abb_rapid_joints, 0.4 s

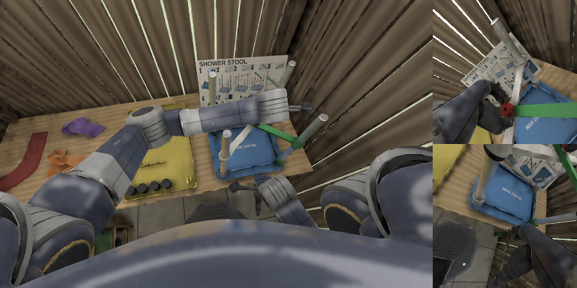R joints -14 -44 -11 133 -20 -81 36, 167 -170 926, -40 2 -92, 88 -26 -39, 96, tips 15 -12 123, 21 106 124, 4 106 125, -13 107 122, -28 104 102. L joints -20 63 -71 79 22 -95 77, 422 -186 1067, 0 0 -100, -99 14 0, 28, tips 16 -25 124, 23 -68 125, 6 -67 125, -10 -40 64, -21 -39 58. Torso joints 726. Base. Head -6 64. Camera 93 -10 1566, 44 -5 -90, -11 -99 0
T_ROB_R: MoveAbsJ [-13.7,-44.1,-11.2,133.1,-20.2,-81.0,36.5], vmax, fine, tool0;
T_ROB_R: g_MoveTo 96.0;
T_ROB_R: Set_thumb [14.9,-12.0,123.1];
T_ROB_R: Set_index [21.1,105.6,124.2];
T_ROB_R: Set_middle [3.9,106.3,125.3];
T_ROB_R: Set_ring [-12.5,106.7,121.6];
T_ROB_R: Set_little [-28.1,104.4,102.2];
T_ROB_L: MoveAbsJ [-20.1,62.9,-70.6,79.2,22.2,-95.5,77.5], vmax, fine, tool0;
T_ROB_L: g_MoveTo 27.6;
T_ROB_L: Set_thumb [16.1,-25.3,123.8];
T_ROB_L: Set_index [23.4,-68.2,124.7];
T_ROB_L: Set_middle [5.9,-67.5,124.8];
T_ROB_L: Set_ring [-9.8,-40.0,63.9];
T_ROB_L: Set_little [-21.2,-38.8,58.2];
Set_torso [726.3];
Set_base [0.0,0.0,0.0];
Set_head [-6.2,64.0];

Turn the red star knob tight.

T_ROB_R: MoveAbsJ [-13.7,-44.1,-11.2,133.3,-20.2,-81.2,36.3], vmax, fine, tool0;
T_ROB_L: MoveAbsJ [-4.7,62.9,-73.6,84.4,44.1,-68.9,27.7], vmax, fine, tool0;
T_ROB_L: g_MoveTo 12.6;
T_ROB_L: Set_thumb [15.1,-37.2,120.8];
T_ROB_L: Set_index [22.7,-62.5,123.7];
T_ROB_L: Set_middle [5.7,-61.1,122.7];
T_ROB_L: Set_ring [-9.8,-39.9,59.4];
T_ROB_L: Set_little [-20.0,-39.8,54.9];
Set_torso [725.2];
Set_head [-6.1,63.8];
